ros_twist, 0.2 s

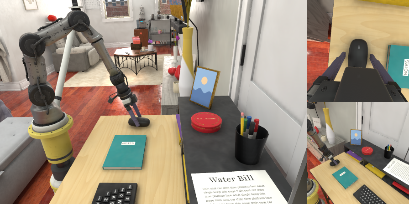R 344 186 32, 34 0 -94, 1 -100 0, 78. Camera 502 -715 562, -8 90 -43, 100 6 -5

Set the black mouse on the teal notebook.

twist: {linear: {x: 0.018, y: 0.000, z: -0.053}, angular: {x: 0.00, y: 0.00, z: 0.00}}
gripper: {position: 0.078}
